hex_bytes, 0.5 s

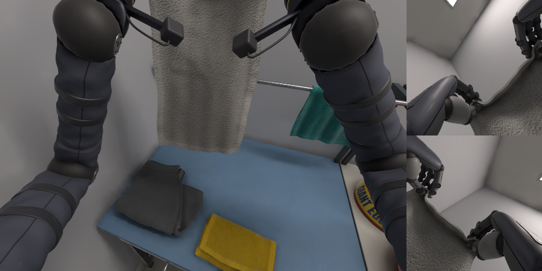R 98 -29 430, -8 7 99, -29 -96 4, 0, tips 16 41 124, 22 53 126, 5 51 125, -13 47 122, -27 49 109. L -78 -34 452, 16 7 98, -21 98 -3, 0, tips 16 -43 123, 24 -55 125, 5 -53 124, -12 -49 121, -28 -51 109. Base. Head 0 42. Camera 1492, 0 67 74, 100 0 0

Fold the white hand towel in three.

7DB8397F4800800800FFF8008008008008008008008008008008008008008008007FC7C17FE800800800FE7800800800800800800800800800800800800800800800800800800800800
